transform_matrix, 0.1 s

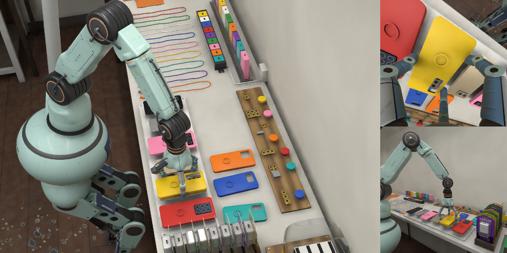R 283 -308 70, 0 0 -100, -2 100 0, 98, tips 0 -62 147, 47 27 147, -47 27 147. Base. Camera 210 -1424 1458, 8 69 -72, 98 -17 -6
matrix: -1.000 -0.017 -0.004 0.283 -0.017 1.000 0.000 -0.308 0.004 0.000 -1.000 0.070; gripper: 0.098; thumb: 0.000 -0.062 0.147; index: 0.047 0.027 0.147; middle: -0.047 0.027 0.147
base: 0.000 0.000 0.000

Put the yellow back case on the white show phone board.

matrix: -1.000 -0.017 -0.004 0.285 -0.017 1.000 0.000 -0.307 0.004 0.000 -1.000 0.067; gripper: 0.083; thumb: 0.000 -0.052 0.147; index: 0.046 0.022 0.147; middle: -0.042 0.020 0.147
